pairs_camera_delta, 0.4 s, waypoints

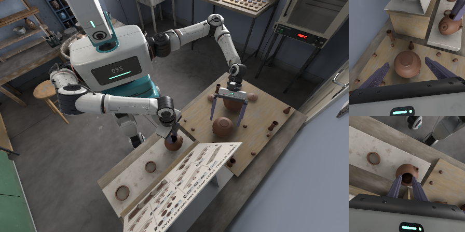R -9 109 779, 9 55 83, 52 -74 43, 36. L 266 26 829, -14 93 33, -94 -23 24, 128. Base. Camera 836, -9 -54 -84

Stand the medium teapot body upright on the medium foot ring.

R: position x=+1 y=+2 z=+2 rotation rx=-0.3 ry=+0.0 rz=+0.1 | L: position x=-1 y=+30 z=+24 | base forward=+0 left=+0 turn_left=+0.0
